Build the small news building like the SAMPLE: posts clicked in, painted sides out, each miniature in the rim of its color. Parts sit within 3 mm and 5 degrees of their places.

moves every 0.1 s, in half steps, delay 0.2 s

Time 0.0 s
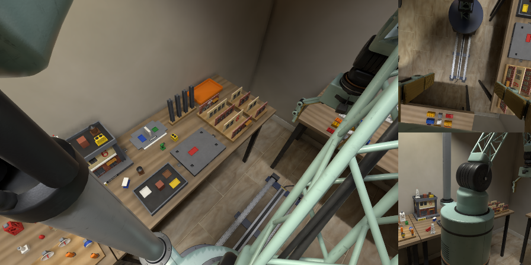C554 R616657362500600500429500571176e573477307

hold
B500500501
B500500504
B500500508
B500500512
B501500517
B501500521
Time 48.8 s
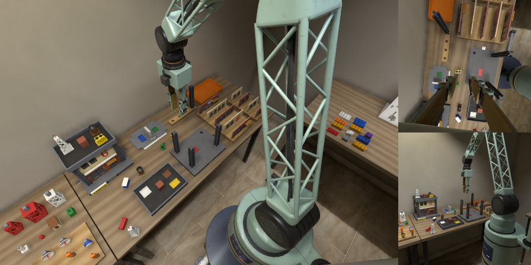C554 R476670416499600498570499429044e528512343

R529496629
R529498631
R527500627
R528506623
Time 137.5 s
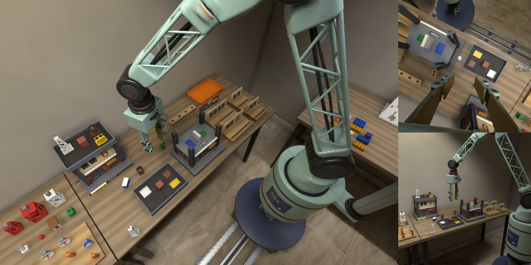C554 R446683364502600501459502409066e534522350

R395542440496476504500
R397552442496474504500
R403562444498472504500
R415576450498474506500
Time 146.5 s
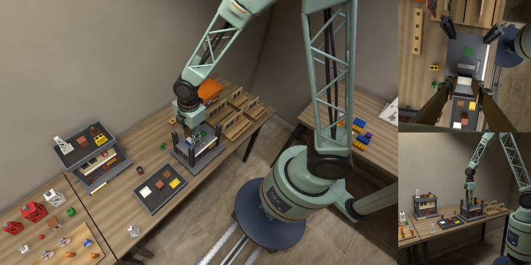C554 R489699384500600500570500429042e549515363

hold
R500504500
R500508500
R500510500
R500506500
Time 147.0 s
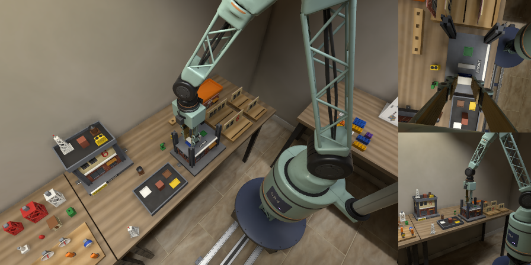C554 R488700384500600500570500429042e549515363

R500500500
hold
hold
hold
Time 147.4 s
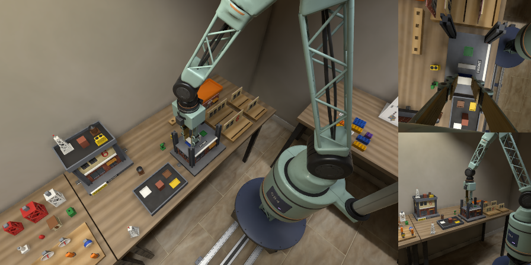C554 R488700384500600500570500429042e548516363

hold
hold
R500500500500500500515
hold
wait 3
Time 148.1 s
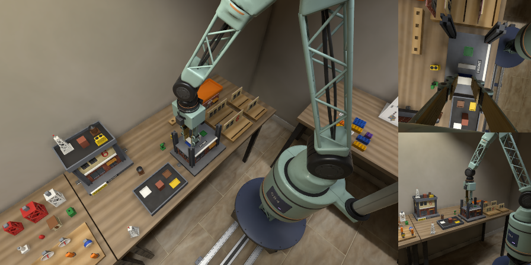C554 R488700384500600500570500429053e548516363

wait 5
R502500502
hold
hold
hold
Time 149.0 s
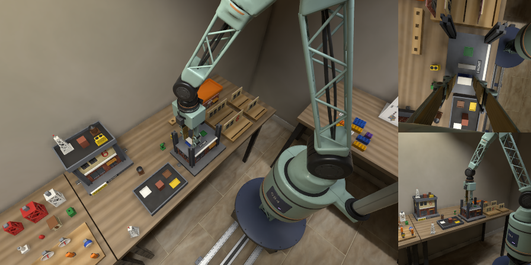C554 R489700384500600500570500429058e548516363

R500486500
R500468500
R500436500
R498416500500498498478
R496408500
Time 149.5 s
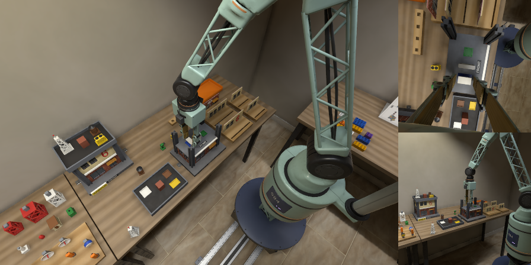C554 R489696384500600500570500429058e554513361

R488418502500500498500
R460440511
R428462521
R395492528
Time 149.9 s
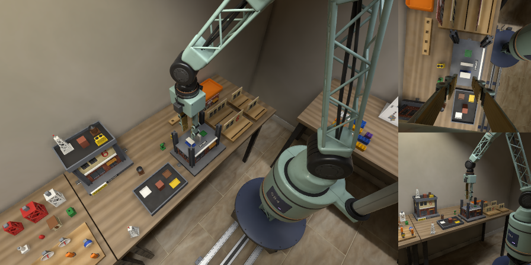C554 R487678385500600501570501429036e564508357

R379508532
R375528533
R383540532
R407556524500498504500
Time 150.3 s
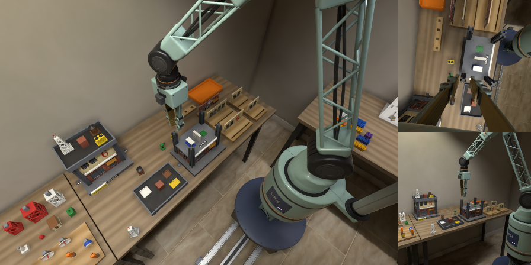C554 R466675390502600500570499429036e547516363

R436572517
R468590509
R488604504
R498604502
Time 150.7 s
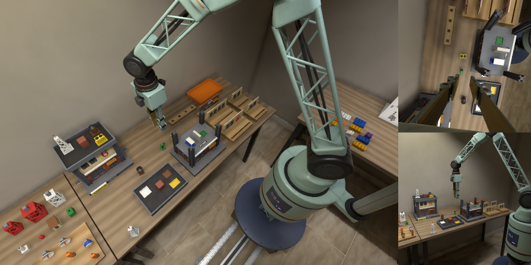C554 R449687395503600499571498430036e530527368

R500596502
R502580500
R502564500
R500542500
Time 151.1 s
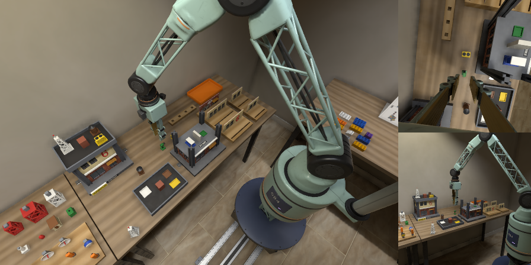C554 R448708395501600499571499429036e520536371

R500526500
R500510500
R500502500
hold
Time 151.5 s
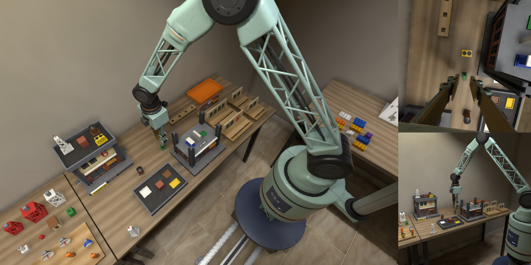C554 R448716395501600500571499429036e517538372

hold
hold
R500514500500498500500
R500528498500494500500
R500544498
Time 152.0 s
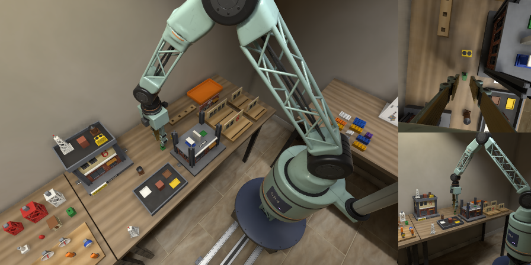C554 R448717395500600500571500430036e517539373

R502546498
R500540500
R502526500
hold
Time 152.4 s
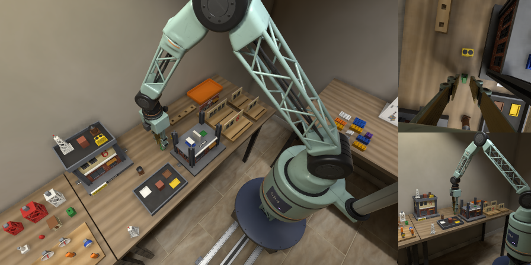C554 R448725395501600500573499431036e512544374

hold
hold
R500500500500500502473
hold
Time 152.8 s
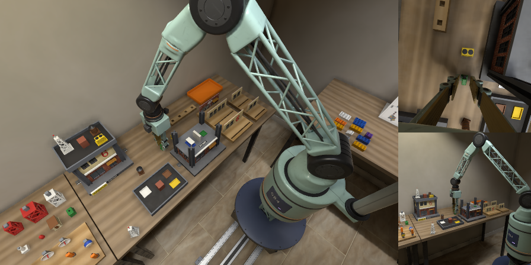C554 R449727395500600500573500431036e511544374

hold
hold
hold
hold
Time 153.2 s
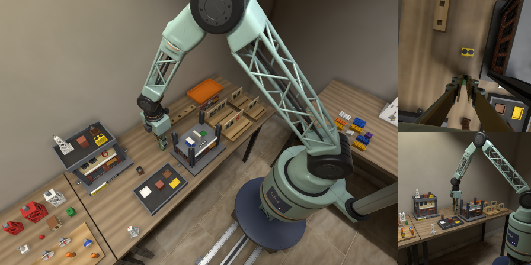C554 R449727395500600500573500431013e511544374

R498500500500500500495
hold
R500500500
hold
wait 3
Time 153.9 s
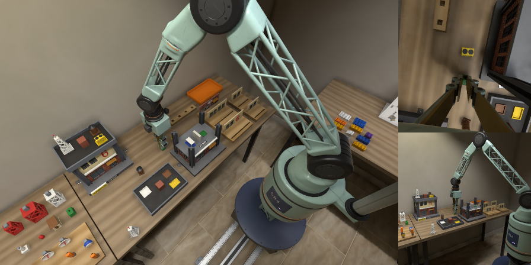C554 R448727395500600500573500431013e511544374

R500486500
R500468500
R500434500
R500408500500500498500
R502386500500504498500
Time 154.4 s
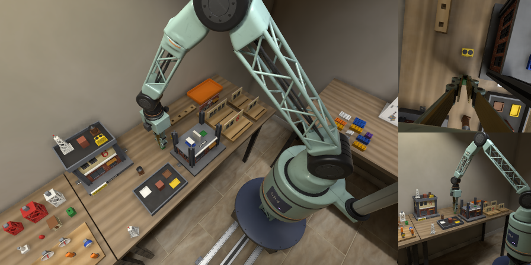C554 R448721395499600500573501431013e515540373

R502382500500512498500
R508388500500538498500
R514400502498566498500
R520422502498582498500
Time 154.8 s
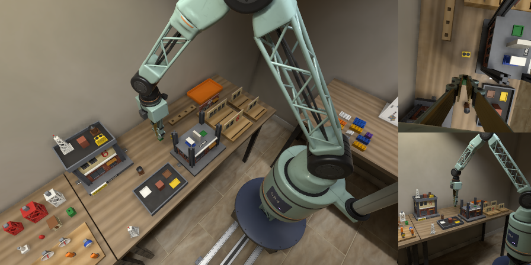C554 R449697395499600501564501423013e529528368

R524438502498586498500
R528452503500586498500
R532458503500588498500
R538464503500586498500
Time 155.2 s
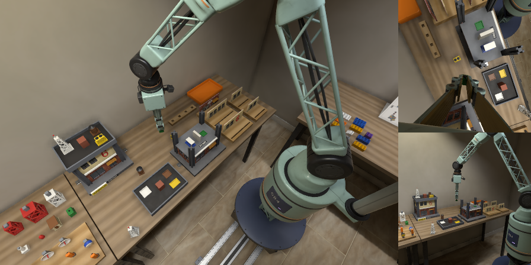C554 R454682396499600500509500400013e539521366

R540468505498586498500
R546474505498588498500
R552478505498590498500
R556484505500588498500
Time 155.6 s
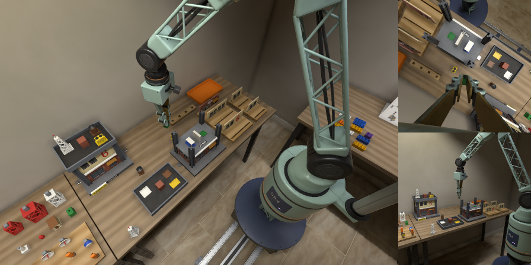C554 R462676396499600500448499414013e548516365

R560490507500586498500
R556498507500578498500
R552500505500566498500
R554504505500560496500
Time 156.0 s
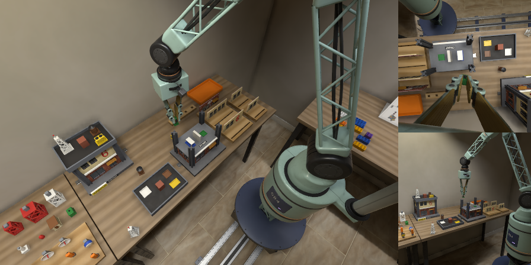C554 R474673398498600500408499460013e558511364

R562506505500562496500
R572510507500570498500
R580514508500580498500
R580522508500586498500
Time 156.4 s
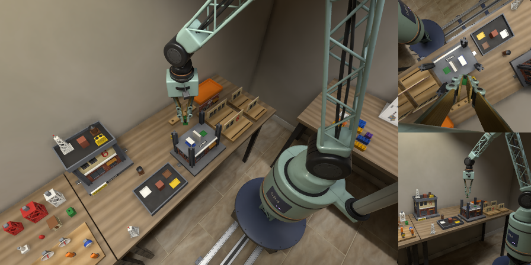C554 R487675399499600500400499506013e565509363

R574532508500586498500
R562544507500574498500
R546554505500556496500
R528560503500532496500
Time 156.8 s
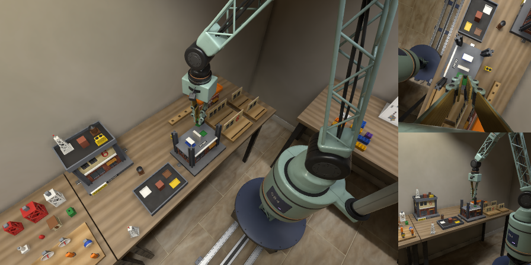C554 R502681400498600500421499561013e571507364

R512558500
R502546500
R500530500
R500514500
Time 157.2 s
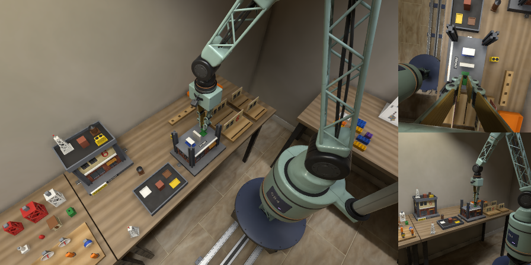C554 R506693401500600500430501571013e563510369

R500504500
hold
hold
hold
hold
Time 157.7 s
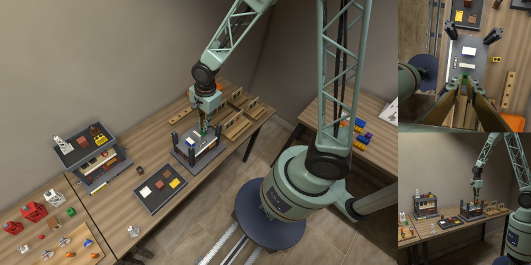C554 R506695401500600500430500571013e562511370

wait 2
R498502500
R496506500
R498510500
R500512500
R500512500
R500512500
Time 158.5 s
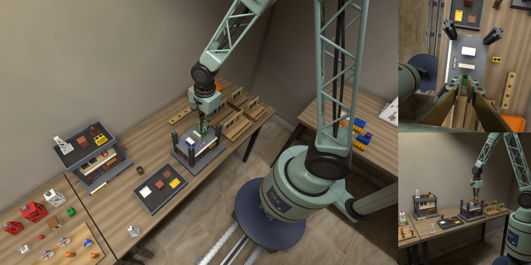C554 R505697401500600500430500571013e560512371

R500510500
R500508500
hold
hold
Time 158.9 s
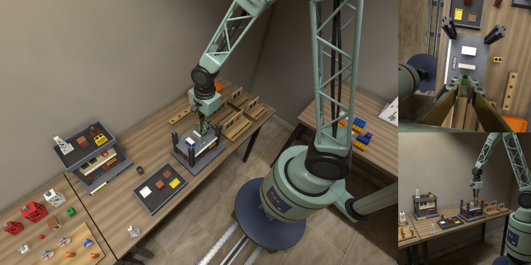C554 R505699401500600500430500571013e558513372

R500502500500500500515
hold
hold
hold
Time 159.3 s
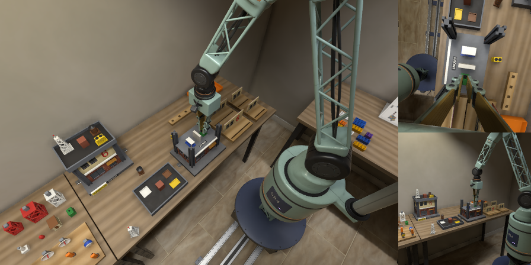C554 R505699401500600500430500571022e558513372

hold
R500498500
hold
hold
hold
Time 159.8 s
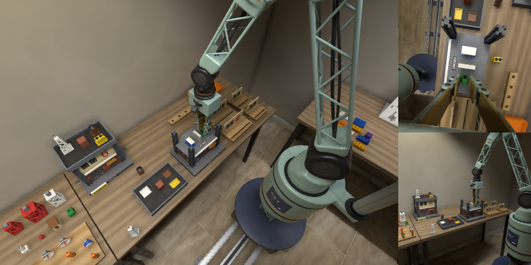C554 R505699401500600500430500571028e558513372

R500486500
R500466500
R500436498
R500418500500500500503
R504412502
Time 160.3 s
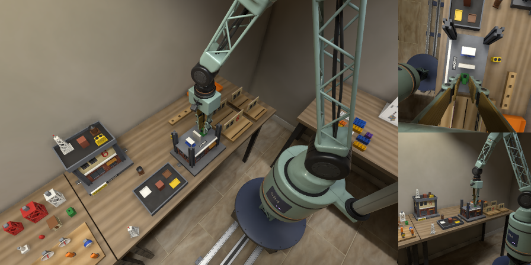C554 R505694401500600500430500571028e564510369

R512426508
R532454525
R557482543
R581514562
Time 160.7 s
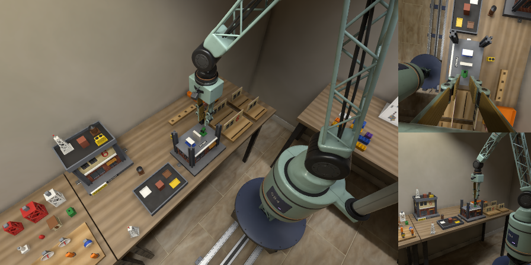C554 R507678402499600500430499571031e577505363

R595534572
R600548578
R602550576
R601554574
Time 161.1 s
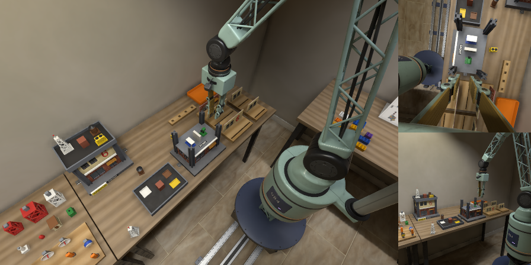C554 R523681414499600499430500571031e583505370

R595556570
R581558560
R565560547
R543556531
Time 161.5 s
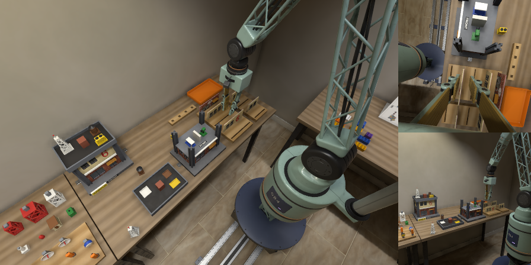C554 R543692429498600498430500571031e584508384

R528552521
R514540508
R506528502
R500514500
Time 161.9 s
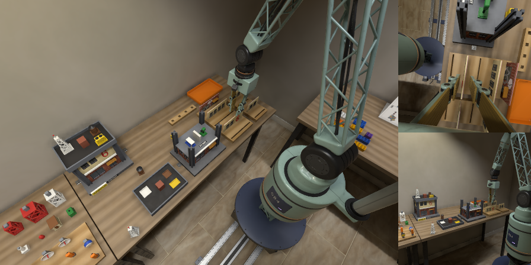C554 R551703435499600499430500571031e581512395

hold
hold
hold
R500500500
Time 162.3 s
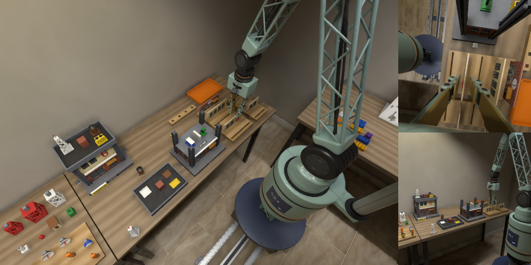C554 R551705435500600500430500571031e579513396

hold
hold
R500514502
R498530502
R498546502
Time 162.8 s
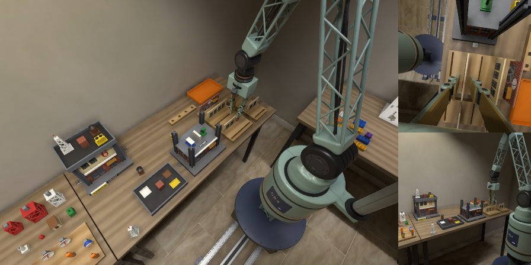C554 R551706435500600500430500571031e579513397

R500550500500502500500
R500542500
R500528500
R502512498
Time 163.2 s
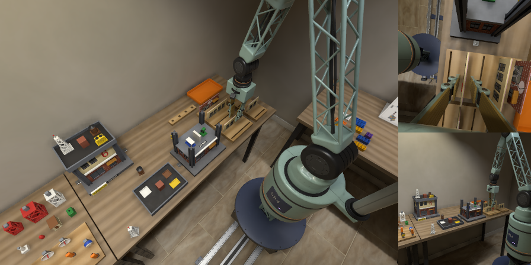C554 R551716436500600500430500572031e573519405

hold
hold
R500498500500500500469
hold
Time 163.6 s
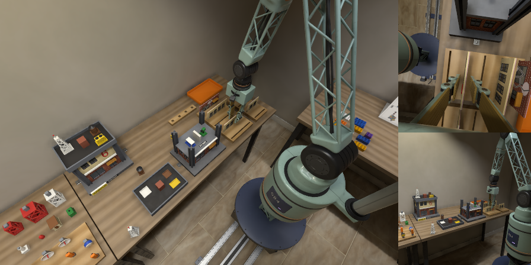C554 R551717436500600500430500572031e572520406

R500500500
hold
hold
hold
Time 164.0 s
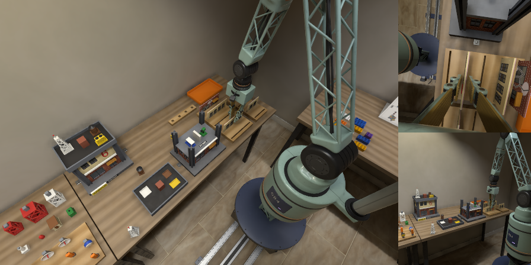C554 R551717436500600500430500572007e572520406

hold
hold
R500488500
R500474500
R500456500
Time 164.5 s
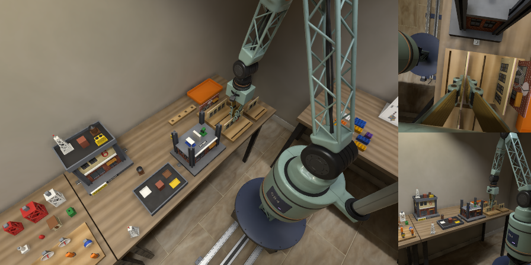C554 R551717436500600500430500572005e572520406

R498442500
R498416498
R496392494
R490378488
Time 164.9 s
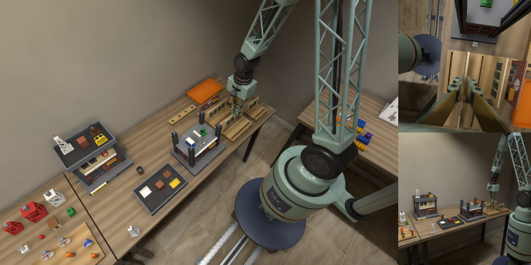C554 R551704435500600500430500572004e580512395

R484378482
R475380471
R465386459
R453398443
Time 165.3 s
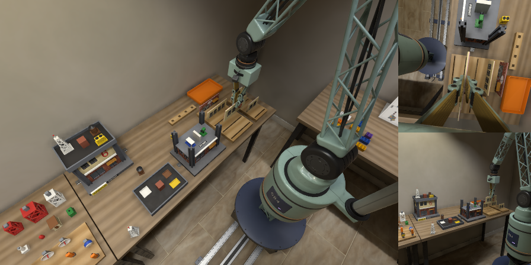C554 R548679432500600501430499572004e594503372

R443414431
R432436417
R424458408
R420478404
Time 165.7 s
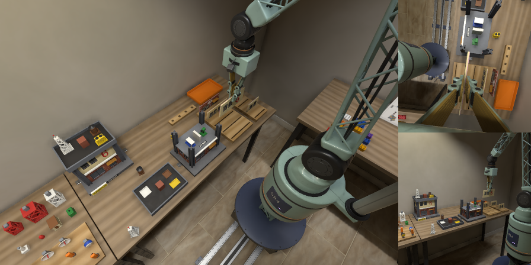C554 R537660418501600503431499572005e602499355

R422488402
R422496404
R424502406
R432512417
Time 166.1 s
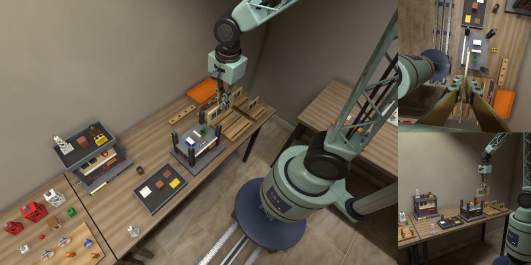C554 R521657398502600503430499572005e599499350

R443520429
R459532449
R473538467
R486536484
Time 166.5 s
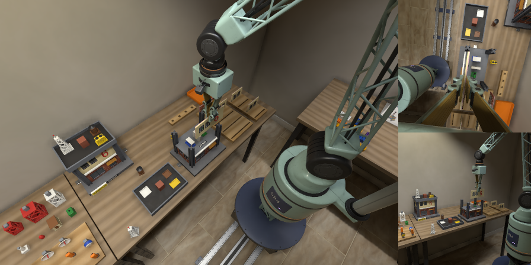C554 R509660384502600502430500572005e592500349

R494526494
R500514500
hold
hold
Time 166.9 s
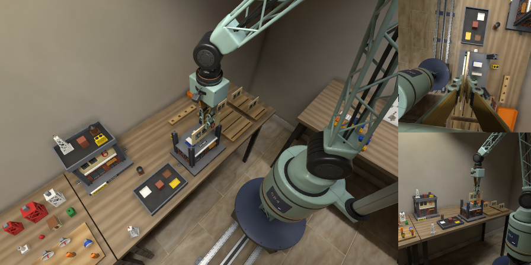C554 R508666382500600500430500572005e588501351

hold
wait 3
R500502500
R500504502
R500508502
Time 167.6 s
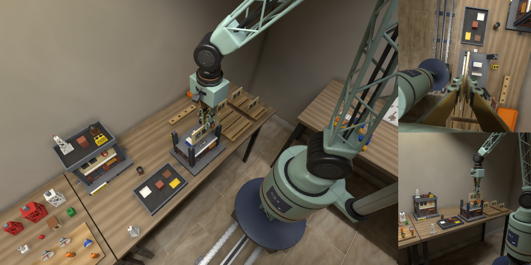C554 R508666382500600500430500572004e588501351

R500510502
R500510500
R500510500
R500510500
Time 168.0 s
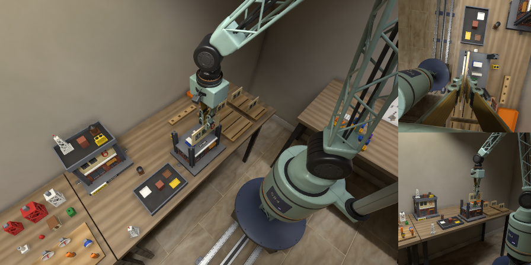C554 R508668382500600500430500572004e586501351

R500512500
R500510500
hold
hold
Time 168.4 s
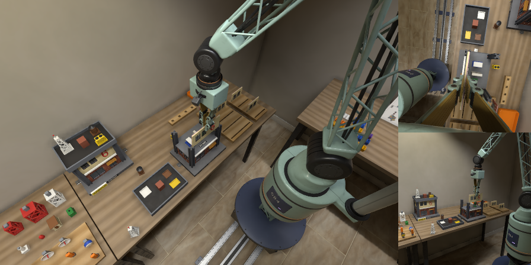C554 R508670382500600500430500572004e584501352

hold
R500510500
R500524500
R500544500
R500556500
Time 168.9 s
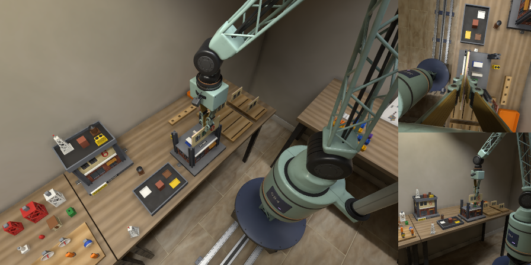C554 R508672382500600500430500572004e583502353

R500556500500500500500
R500550500
R500540500
R500532500
